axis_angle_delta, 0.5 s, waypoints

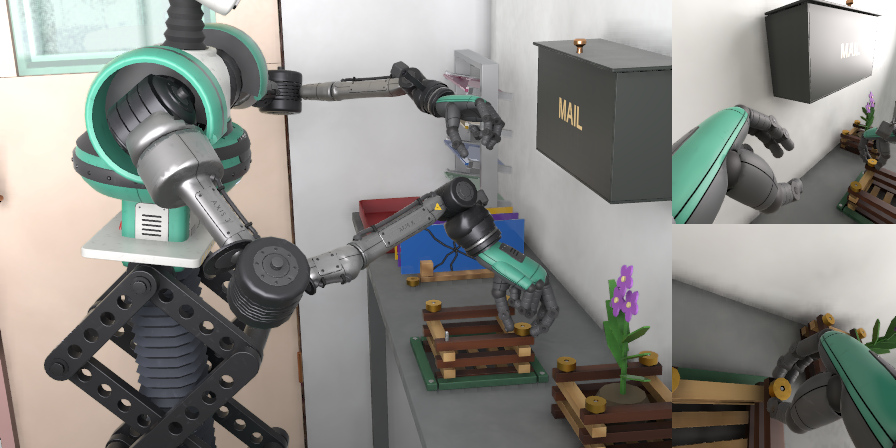R 565 -165 86, 0 -1 -100, 96 -29 0, 22, tips 15 29 124, 24 64 125, 6 68 125, -10 43 56, -22 41 51. L 519 170 291, 11 -70 -71, -85 30 -43, 32, tips 15 -23 124, 24 -71 125, 6 -70 125, -10 -40 66, -21 -39 59. Base. Camera 402 -1432 641, -8 95 -29, 100 8 -4

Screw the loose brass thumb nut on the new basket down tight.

right position: -0.1 -0.1 0.0; rotation: 0.01 0.01 1.00 57.6; gripper: 2.7; thumb: 0.0 -0.3 0.0; index: 0.0 0.3 0.0; middle: 0.0 0.0 0.0; ring: 0.0 -0.1 0.4; little: 0.0 -0.2 0.3
left position: 0.0 0.0 0.0; thumb: 0.0 0.0 0.0; index: 0.0 0.0 0.0; middle: 0.0 0.0 0.0; ring: 0.0 0.0 0.0; little: 0.1 0.0 -0.1
base: 0.0 0.0 0.0
